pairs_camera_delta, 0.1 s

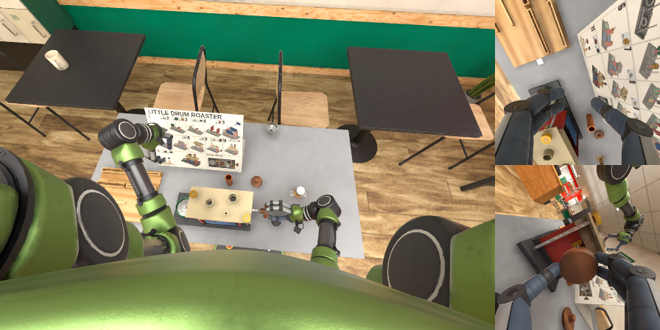R 84 191 849, -100 -9 3, 4 -69 -72, 47, tips 0 -32 145, 12 32 146, -12 33 146. L -320 -48 802, 0 40 91, 49 -80 35, 38, tips 0 28 145, 12 -27 146, -12 -27 146. Base. Camera 957, 0 -41 -91

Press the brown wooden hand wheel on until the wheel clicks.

R: position x=-5 y=-1 z=+1 rotation rx=+0.0 ry=-0.2 rz=+0.1 grip=-15 thumb thumb_x=+0 thumb_y=+24 thumb_z=-7 index index_x=+0 index_y=-21 index_z=-5 middle middle_x=+0 middle_y=-21 middle_z=-5 | L: position x=+0 y=+0 z=+0 grip=+1 thumb thumb_x=+0 thumb_y=+0 thumb_z=+0 index index_x=+0 index_y=+0 index_z=+0 middle middle_x=+0 middle_y=+0 middle_z=+0 | base forward=+0 left=+0 turn_left=+0.0
